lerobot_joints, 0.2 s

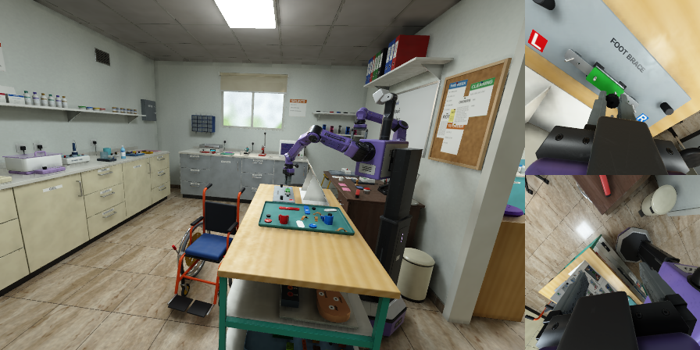R joints 156 52 64 112 89 129 -100, 360 -202 461, 0 0 -100, -94 -35 0, 94. L joints 120 40 22 82 -35 -61 111, 556 372 94, 0 -1 -100, 99 -17 1, 24. Torso joints 824. Base. Camera -696 1521 523, 79 -57 -22, -57 -82 5
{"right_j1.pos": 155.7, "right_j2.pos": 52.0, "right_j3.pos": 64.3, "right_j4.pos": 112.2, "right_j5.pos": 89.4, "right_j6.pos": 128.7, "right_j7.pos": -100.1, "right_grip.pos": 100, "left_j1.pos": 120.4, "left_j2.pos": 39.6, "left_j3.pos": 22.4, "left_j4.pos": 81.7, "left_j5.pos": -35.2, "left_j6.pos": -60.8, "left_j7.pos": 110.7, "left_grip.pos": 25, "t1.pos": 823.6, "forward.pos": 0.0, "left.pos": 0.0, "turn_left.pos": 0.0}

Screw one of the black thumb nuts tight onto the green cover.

{"right_j1.pos": 155.4, "right_j2.pos": 51.6, "right_j3.pos": 64.4, "right_j4.pos": 112.0, "right_j5.pos": 89.6, "right_j6.pos": 128.4, "right_j7.pos": -99.8, "right_grip.pos": 100, "left_j1.pos": 120.5, "left_j2.pos": 39.7, "left_j3.pos": 22.2, "left_j4.pos": 81.6, "left_j5.pos": -35.0, "left_j6.pos": -60.8, "left_j7.pos": 110.9, "left_grip.pos": 0, "t1.pos": 823.6, "forward.pos": 0.4, "left.pos": 0.0, "turn_left.pos": -1.3}
